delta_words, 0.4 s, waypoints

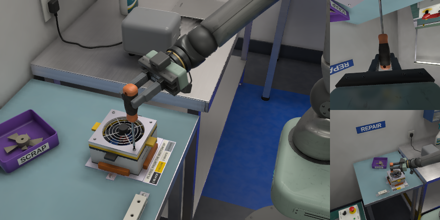R -72 543 678, -72 23 -66, 67 0 -74, 30. Base. Camera 1586, 0 65 76, 100 0 0

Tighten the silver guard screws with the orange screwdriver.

R left 1 down 3 cw 11 close 30 B500500500
